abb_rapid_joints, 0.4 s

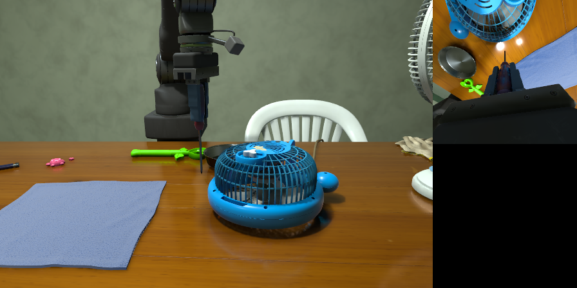R joints -18 39 77 0 65 125, 579 177 185, -1 0 -100, 95 -31 -1, 23. Camera 1200 269 297, -96 -9 -27, -9 100 -2
MoveAbsJ [-17.5,38.7,76.8,0.2,64.8,125.4], vmax, fine, tool0;
g_MoveTo 22.8;

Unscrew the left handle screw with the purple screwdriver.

MoveAbsJ [-18.0,47.9,56.5,0.0,75.7,163.1], vmax, fine, tool0;
g_MoveTo 13.2;
